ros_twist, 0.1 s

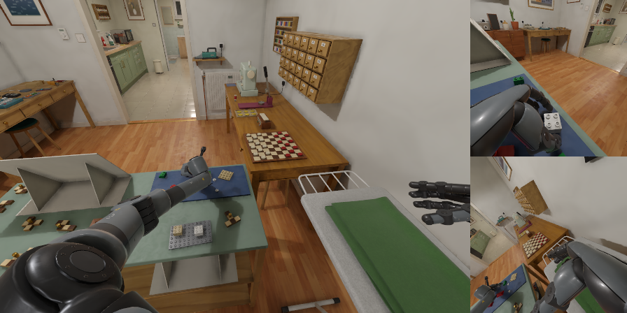R 507 -163 396, -2 88 -47, 96 -11 -25, 96, tips 17 -13 122, 29 106 124, 6 107 125, -18 107 121. L 664 590 26, 60 7 -80, 29 -95 14, 29, tips 17 -15 124, 26 -78 125, 6 -44 75, -13 -40 67. Camera 127 43 682, 69 39 -60, 49 -87 0

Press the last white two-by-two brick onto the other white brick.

right_twist: {linear: {x: 0.000, y: 0.001, z: 0.000}, angular: {x: 0.00, y: 0.00, z: 0.00}}
right_gripper: {position: 0.096}
right_thumb: {thumb_x: 0.000, thumb_y: 0.000, thumb_z: 0.000}
right_index: {index_x: 0.000, index_y: 0.000, index_z: 0.000}
right_middle: {middle_x: 0.000, middle_y: 0.000, middle_z: 0.000}
right_ring: {ring_x: 0.000, ring_y: 0.000, ring_z: 0.000}
left_twist: {linear: {x: -0.001, y: 0.001, z: 0.000}, angular: {x: 0.00, y: 0.00, z: 0.00}}
left_gripper: {position: 0.029}
left_thumb: {thumb_x: 0.000, thumb_y: 0.000, thumb_z: 0.000}
left_index: {index_x: 0.000, index_y: 0.000, index_z: 0.000}
left_middle: {middle_x: 0.000, middle_y: 0.000, middle_z: 0.000}
left_ring: {ring_x: 0.000, ring_y: 0.000, ring_z: 0.000}
